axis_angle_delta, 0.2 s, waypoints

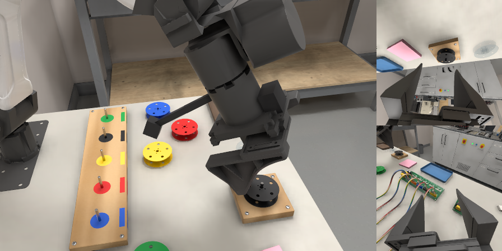R 281 -351 118, 81 48 -35, 58 -77 29, 75. L 443 100 83, 45 -23 -87, 50 86 4, 75. Camera 323 -210 413, 10 78 -61, 99 -16 -3

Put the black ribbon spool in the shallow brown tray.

left position: 0.6 -0.2 0.2; rotation: -0.13 -0.99 0.02 1.6
